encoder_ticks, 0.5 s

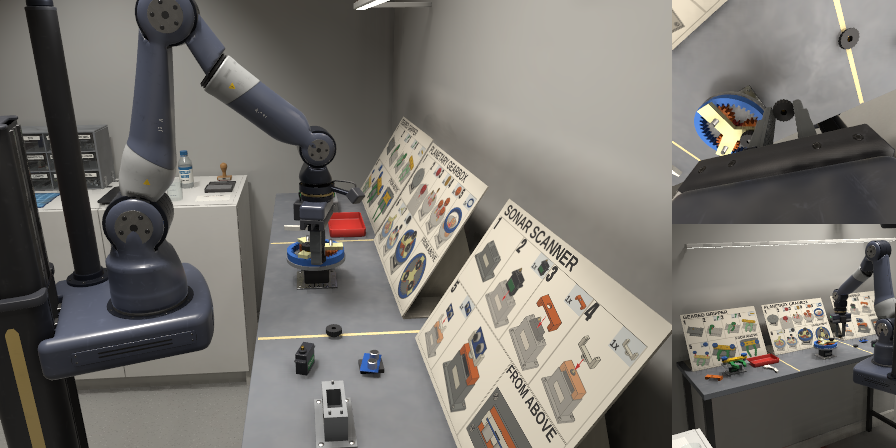R joints 11 19 109 0 52 18, 389 -67 105, -1 0 -100, -50 -87 1, 29. Torso joints 513. Base. Camera 71 -1026 529, 33 88 -33, 94 -35 -1
2179,2269,3289,2045,2638,2258,29,513,0,0,2048

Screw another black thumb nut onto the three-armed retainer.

2156,2248,3258,2048,2691,2041,20,513,0,0,2048
